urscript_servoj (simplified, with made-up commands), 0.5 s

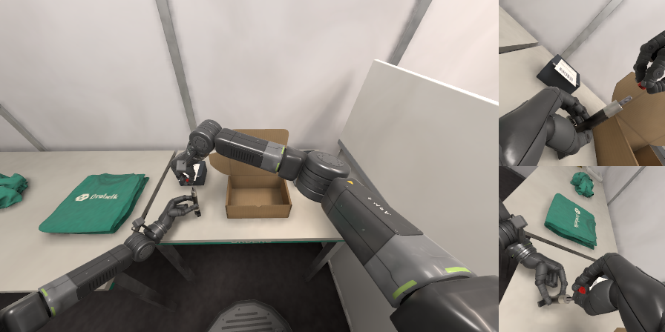R joints 79 -2 -76 69 74 -62 0, 491 181 207, 0 -1 -100, 38 93 -1, 0, tips 16 39 124, 24 51 126, 6 57 125, -10 43 56, -22 42 51. L joints 21 52 -57 89 53 22 84, 491 188 77, 33 -94 -10, -94 -34 0, 13, tips 15 -32 124, 23 -59 125, 7 -59 125, -10 -42 56, -22 -42 51. Torso joints 347. Base. Camera 81 -2 644, 73 -6 -68, -8 -100 0
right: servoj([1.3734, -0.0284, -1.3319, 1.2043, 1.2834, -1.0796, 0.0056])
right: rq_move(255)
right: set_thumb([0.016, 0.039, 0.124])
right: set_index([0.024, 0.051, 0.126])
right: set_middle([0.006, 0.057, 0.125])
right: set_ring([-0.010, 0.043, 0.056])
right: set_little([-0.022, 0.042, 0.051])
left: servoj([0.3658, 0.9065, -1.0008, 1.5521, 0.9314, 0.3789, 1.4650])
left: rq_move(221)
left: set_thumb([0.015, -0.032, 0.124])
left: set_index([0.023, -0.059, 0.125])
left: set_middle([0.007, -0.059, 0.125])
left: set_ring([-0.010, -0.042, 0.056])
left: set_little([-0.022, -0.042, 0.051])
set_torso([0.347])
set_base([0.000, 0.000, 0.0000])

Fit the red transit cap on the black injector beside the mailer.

right: servoj([1.3821, -0.0243, -1.3748, 1.1983, 1.3044, -1.0389, 0.0087])
right: set_thumb([0.015, 0.051, 0.120])
right: set_index([0.023, 0.047, 0.124])
right: set_middle([0.006, 0.048, 0.121])
right: set_ring([-0.011, 0.043, 0.055])
right: set_little([-0.021, 0.041, 0.051])
left: servoj([0.3686, 0.8989, -1.0094, 1.5364, 0.9222, 0.3888, 1.4708])
left: rq_move(254)
left: set_thumb([0.017, -0.055, 0.115])
left: set_index([0.022, -0.048, 0.121])
left: set_middle([0.006, -0.047, 0.119])
left: set_ring([-0.011, -0.042, 0.056])
left: set_little([-0.022, -0.042, 0.050])
set_base([0.000, 0.000, -0.0001])
